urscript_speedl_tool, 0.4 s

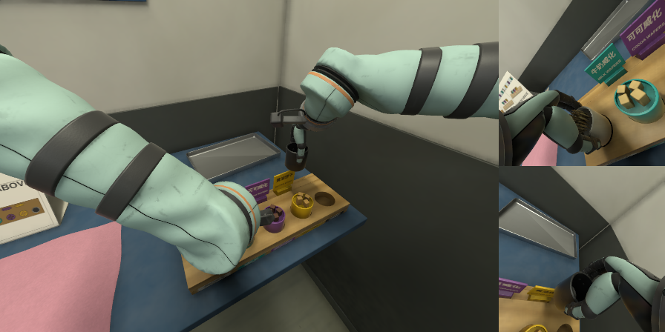R 110 239 365, 0 100 0, 5 0 100, 43, tips 11 11 104, 18 67 105, 4 66 105. L -99 337 186, -5 100 -4, 67 0 -75, 45, tips 13 -9 105, 17 -67 105, 4 -66 106. Base. Camera 412, -1 61 80, 100 2 0

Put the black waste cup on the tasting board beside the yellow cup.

speedl(in_tool([0.000, 0.000, 0.000, 0.00, 0.00, 0.00]), a=5) # right
rq_move(166) # right
set_thumb([0.000, 0.000, 0.000]) # right
set_index([0.000, 0.000, 0.000]) # right
set_middle([0.000, 0.000, 0.000]) # right
speedl(in_tool([0.003, 0.001, 0.026, 0.00, 0.00, 0.00]), a=5) # left
rq_move(160) # left
set_thumb([0.000, 0.000, 0.000]) # left
set_index([0.000, 0.000, 0.000]) # left
set_middle([0.000, 0.000, 0.000]) # left
set_base([0.000, 0.000, 0.000])
